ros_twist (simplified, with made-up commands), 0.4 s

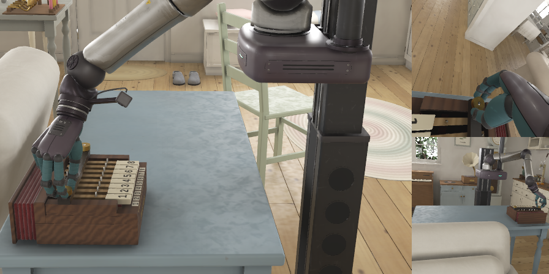R 513 343 901, 0 -1 -100, 42 91 0, 19, tips 16 30 124, 24 62 124, 6 64 125, -10 42 56, -22 42 51. Base. Camera 297 1425 1431, -5 -93 -36, -100 4 2

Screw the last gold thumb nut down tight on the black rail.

twist: {linear: {x: -0.001, y: 0.000, z: -0.003}, angular: {x: 0.02, y: 0.00, z: -1.82}}
gripper: {position: 0.004}
thumb: {thumb_x: 0.000, thumb_y: 0.000, thumb_z: 0.000}
index: {index_x: 0.000, index_y: 0.000, index_z: 0.000}
middle: {middle_x: 0.000, middle_y: 0.000, middle_z: 0.000}
ring: {ring_x: 0.000, ring_y: 0.000, ring_z: 0.000}
little: {little_x: 0.000, little_y: 0.000, little_z: 0.000}
cmd_vel: {linear: {x: 0.000, y: 0.000}, angular: {z: 0.000}}
